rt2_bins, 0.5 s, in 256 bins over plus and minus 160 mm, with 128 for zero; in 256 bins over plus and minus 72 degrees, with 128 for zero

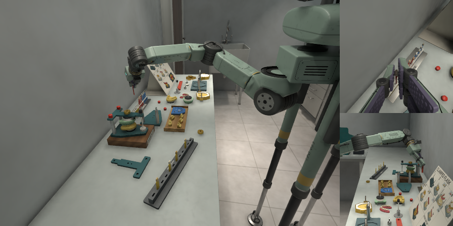R 888 -127 197, 49 -54 -68, -75 -67 -1, 6. Base. Camera 427 691 503, 26 -84 -48, -96 -27 -5

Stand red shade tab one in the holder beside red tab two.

0 141 93 115 127 127 73 255 128 128 128
